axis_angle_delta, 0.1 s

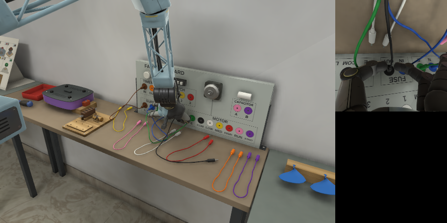R 793 -293 52, 67 6 -74, 6 99 13, 15, tips 0 -21 158, 30 123 158, 0 17 159, -30 124 158. Camera -172 -590 601, 84 29 -45, 34 -94 2

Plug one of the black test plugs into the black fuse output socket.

position: -0.9 0.2 0.5; rotation: -0.18 0.98 -0.08 0.2; gripper: 2.4; thumb: 0.0 -0.1 0.0; index: 0.0 0.4 -0.5; middle: 0.0 0.8 0.2; ring: 0.0 0.1 -0.1
